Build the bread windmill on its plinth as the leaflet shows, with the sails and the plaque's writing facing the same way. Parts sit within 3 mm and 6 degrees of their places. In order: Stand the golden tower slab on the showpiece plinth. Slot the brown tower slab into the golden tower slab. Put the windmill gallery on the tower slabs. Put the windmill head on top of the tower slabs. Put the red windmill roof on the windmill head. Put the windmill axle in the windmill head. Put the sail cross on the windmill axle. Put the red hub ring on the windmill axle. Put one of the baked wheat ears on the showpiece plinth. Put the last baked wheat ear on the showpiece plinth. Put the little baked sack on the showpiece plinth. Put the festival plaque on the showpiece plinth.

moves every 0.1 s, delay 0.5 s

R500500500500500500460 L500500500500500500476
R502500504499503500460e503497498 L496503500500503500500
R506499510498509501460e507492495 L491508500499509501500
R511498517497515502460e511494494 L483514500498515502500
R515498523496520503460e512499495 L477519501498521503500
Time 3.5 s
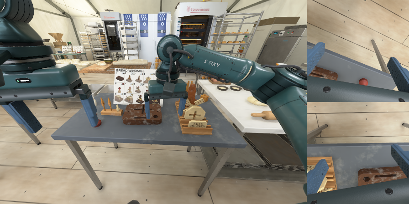C530 R514559324499600500401499484110e584526313 L453543292500600500401499483110e388507260 E491531

R517499527496525504460 L473523501498525503500
R519498530495527504466 L470525501498528503500
R519498531495527504500 L469525501497529504500
R519498531495528503500 L469525502497528504500
R519498532495528503500 L470525502497528504500
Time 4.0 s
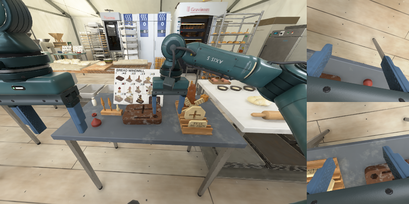C530 R518558331496600496400496505074e588524311 L447549292497600498400497505086e384512259 E491531

R519497532495527504500 L470525501498528503500e488517482
R519497532495528504500 L469525501498529503500e489516480
R520497532495528504500 L469526502497529504500e490515481
R519498532496527503500 L470526502497529504500
R519498532496527503500 L470525502498528504500
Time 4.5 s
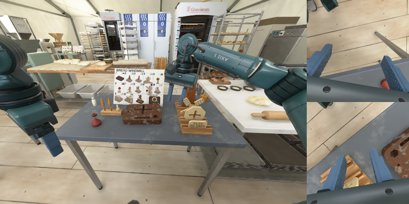C530 R528557348485598490417493556040e592526310 L430563293489599496417493555086e376525253 E491531

R518498530496526503500 L470525502498528504500
R517498529496525503500 L469525502497529503500
R513498524496520503500 L469525502497529503500
R510498518498514502500 L469525502498529504500
R505499510499508501500 L471524502498528504500
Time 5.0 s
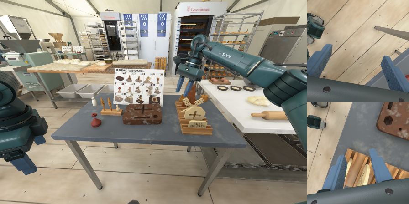C531 R539555366472596492457495590040e591527310 L413577293482598499458493591086e371534241 E491531

R502500504500504500500 L474522502498525503500
L479518502498520503500
R500500500 L484513501499515502500
L491507500500509501500
L497502500
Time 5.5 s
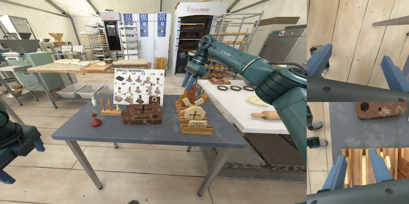C530 R546554377466594496489500599040e587526312 L396591295477597505512497599086e368541229 E491531

L500501500500501500500
hold
L500500500
B504499499
B513496495
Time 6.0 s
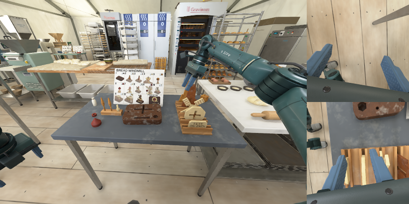C530 R546554377466594497490500600040e587526312 L389597295476597509535500594086e368543223 E491531

B525492490
B537488486
B547485483
B555483480
B558482478
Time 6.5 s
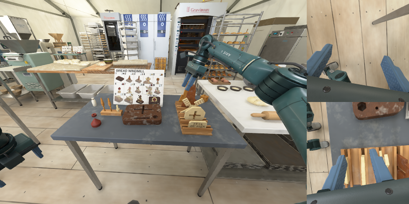C530 R546554377466594497490500600040e587527313 L389597295476597510535499593086e368543224 E491531

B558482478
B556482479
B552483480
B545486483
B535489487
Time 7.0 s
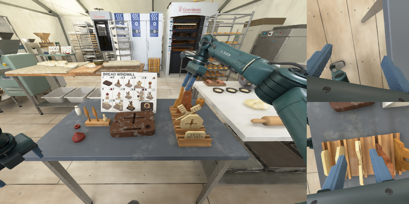C531 R546554377466594497490500600040e587526312 L389597295476597509535500593086e368543223 E491531

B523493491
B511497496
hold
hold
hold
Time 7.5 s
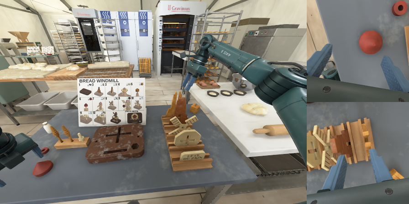C531 R546555377466594496490500600040e587526311 L389597295476597509535500594086e368543223 E491531

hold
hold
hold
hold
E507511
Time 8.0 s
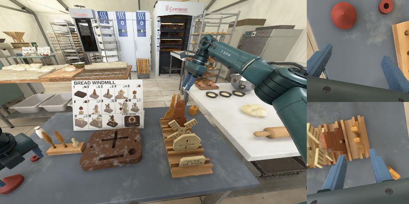C530 R546554377466594497490500600040e587526312 L389597295476597509535500594086e368543223 E491531

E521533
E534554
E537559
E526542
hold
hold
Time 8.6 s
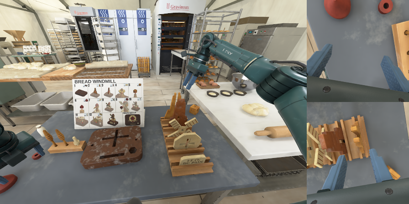C533 R550553376466594498493500600040e590525310 L391596299476597510538500592086e368542228 E492534

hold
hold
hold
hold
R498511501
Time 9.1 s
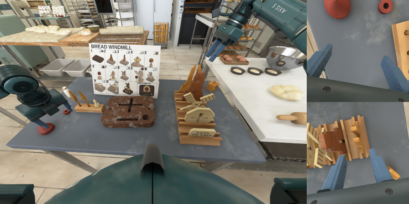C545 R569549371466594502506500600040e599521300 L401591314478597513550500587086e369537247 E500546

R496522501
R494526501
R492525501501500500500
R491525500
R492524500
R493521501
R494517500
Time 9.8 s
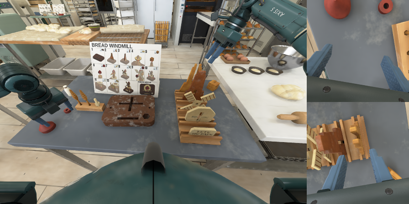C545 R568555371466594502506500600040e601525300 L402591315478597513550500587086e369537247 E500546

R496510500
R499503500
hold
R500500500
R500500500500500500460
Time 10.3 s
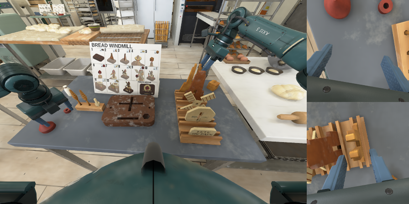C545 R564568372466594503506499600040e603530300 L402591315478597513550500587086e369537247 E500546

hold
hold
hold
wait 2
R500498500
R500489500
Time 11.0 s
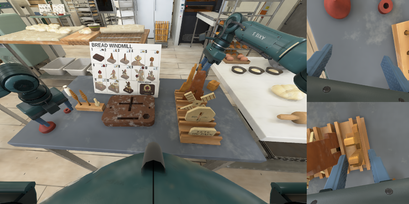C545 R563569372466594503506499600027e603531300 L402591315478597513550500587086e369537247 E500546

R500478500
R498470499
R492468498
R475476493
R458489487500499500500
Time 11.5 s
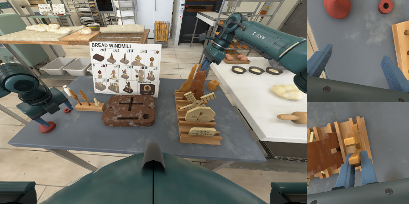C545 R563569372466594502506500600012e602530300 L402591315478597513550500587086e369537247 E500546

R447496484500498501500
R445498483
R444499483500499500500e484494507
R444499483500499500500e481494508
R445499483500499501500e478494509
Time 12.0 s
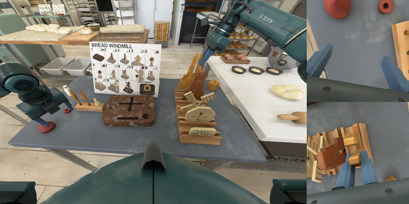C545 R555555369466594503506499600012e599524301 L402591315478597513550500587086e369537247 E500546

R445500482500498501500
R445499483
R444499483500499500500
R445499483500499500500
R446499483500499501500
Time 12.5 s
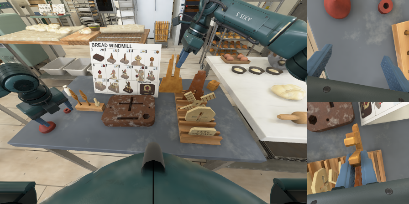C545 R525555360466594502504499600012e590522305 L402591315478597513550500587086e369537247 E500546

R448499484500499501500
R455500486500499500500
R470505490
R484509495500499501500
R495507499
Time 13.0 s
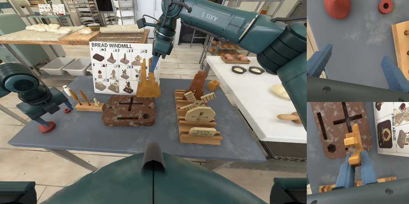C545 R495555351466594501501500600012e571520310 L402591315478597513550500587086e369537247 E500546

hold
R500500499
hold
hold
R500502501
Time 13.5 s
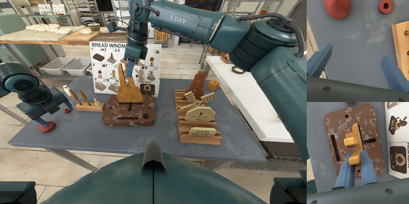C545 R477557345466594500500500600012e560520311 L402591315478597513550500587086e369537247 E500546

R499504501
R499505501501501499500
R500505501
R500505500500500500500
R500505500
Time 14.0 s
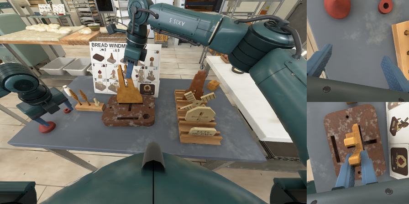C545 R477558345466594500499500600012e560520311 L402591315478597513550500587086e369537247 E500546

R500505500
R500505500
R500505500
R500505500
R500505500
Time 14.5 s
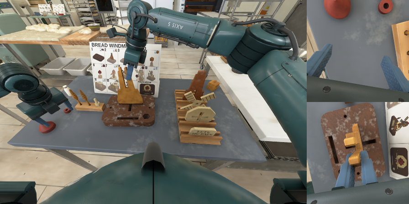C545 R477561346467594501500499600012e560522311 L402591315478597513550500587086e369537247 E500546

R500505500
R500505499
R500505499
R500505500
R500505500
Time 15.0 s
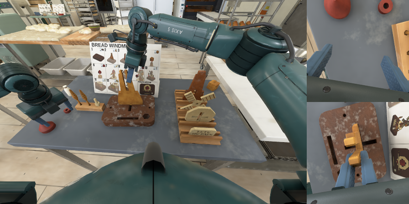C545 R476564346467594501500499600012e560523311 L402591315478597513550500587086e369537247 E500546

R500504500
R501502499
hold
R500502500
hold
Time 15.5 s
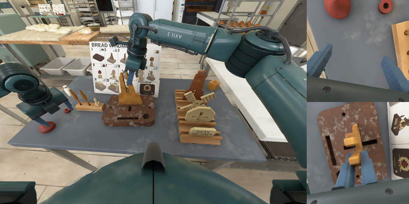C545 R476567346467594501500499600012e561525312 L402591315478597513550500587086e369537247 E500546

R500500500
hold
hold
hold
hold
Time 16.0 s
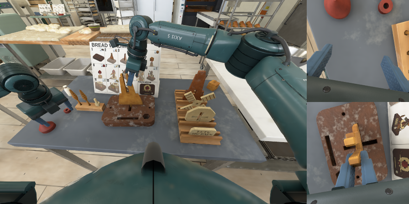C545 R476568346466594501500499600012e561525312 L402591315478597513550500587086e369537247 E500546

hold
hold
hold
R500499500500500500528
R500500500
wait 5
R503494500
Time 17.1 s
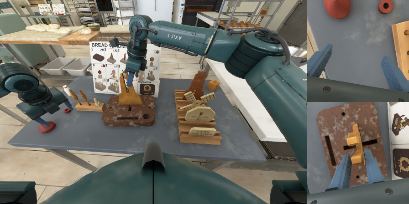C545 R476568346467594501500499600033e561525312 L402591315478597513550500587086e369537247 E500546

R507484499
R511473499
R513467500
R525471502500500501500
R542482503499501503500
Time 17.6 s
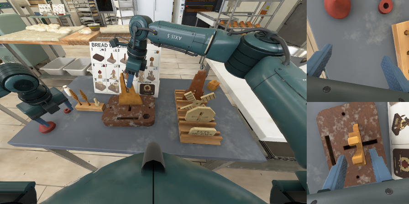C545 R477567346467594501500499600040e561524312 L402591315478597513550500587086e369537247 E500546

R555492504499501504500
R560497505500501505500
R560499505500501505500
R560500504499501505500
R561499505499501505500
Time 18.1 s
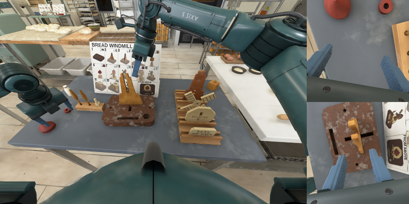C545 R490553346464593501501499600040e572519310 L402591315478597513550500587086e369537247 E500546

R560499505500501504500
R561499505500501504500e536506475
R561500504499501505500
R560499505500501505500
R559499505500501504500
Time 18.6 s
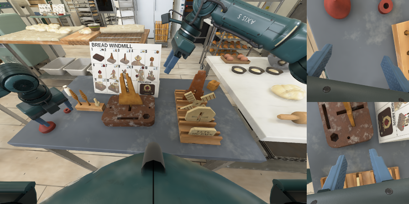C545 R523552349455589502503499600040e600526300 L402591315478597513550500587086e369537247 E500546

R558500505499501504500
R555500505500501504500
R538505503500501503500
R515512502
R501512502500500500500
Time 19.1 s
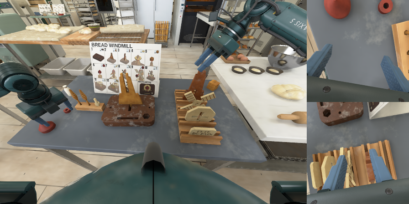C545 R556551351447585503505499600040e617530287 L402591315478597513550500587086e369537247 E500546

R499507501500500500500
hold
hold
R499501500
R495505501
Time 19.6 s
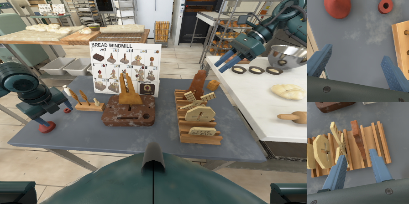C545 R573554353443582504506500600040e622533282 L402591315478597513550500587086e369537247 E500546

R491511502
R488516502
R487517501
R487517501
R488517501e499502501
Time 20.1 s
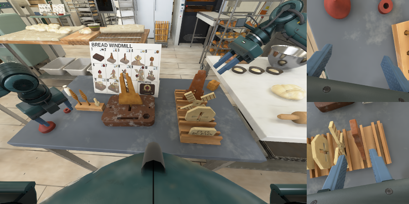C545 R572556353443582504506500600040e622534282 L402591315478597513550500587086e369537247 E500546

R489516501
R491513500
R495508500500500501500
hold
hold
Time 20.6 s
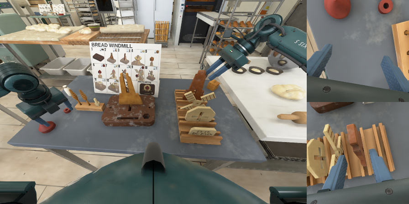C545 R565565354443582504506500600040e621537284 L402591315478597513550500587086e369537247 E500546

hold
R500500500500500500460
hold
hold
hold
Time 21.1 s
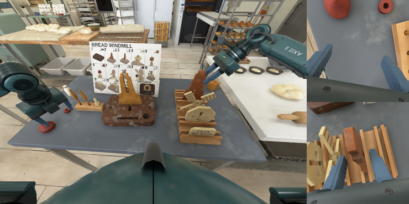C545 R562568354442582504506500600040e621538284 L402591315478597513550500587086e369537247 E500546

hold
hold
R500494500
R500484500
R499473500
R497468500500501500500
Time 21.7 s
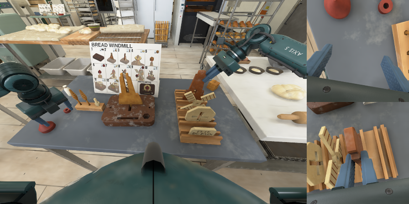C545 R562568354442582504506500600012e621538284 L402591315478597513550500587086e369537247 E500546

R488466499500505500500
R474466497501511500500
R464469495501516500500
R459470494500518501500
R458472495500519501500
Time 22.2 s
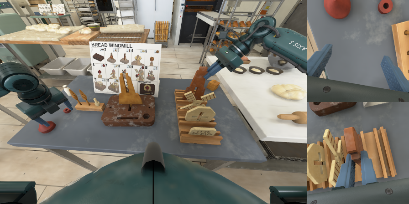C545 R562560354443582504506500600012e620534285 L402591315478597513550500587086e369537247 E500546

R458474495500519501500
R458474494500519500500e484474509
R459475494500520500500
R459474494500520501500
R458474494500521501500
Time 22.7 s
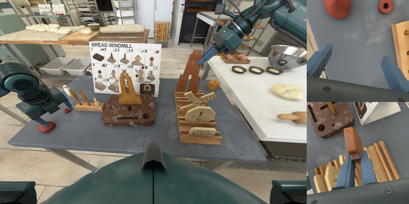C545 R545543352446582518532500595012e616526287 L402591315478597513550500587086e369537247 E500546

R456473494500522500500
R454473494501523500500
R454474494501523501500
R454475493500524501500
R453477492500524500500
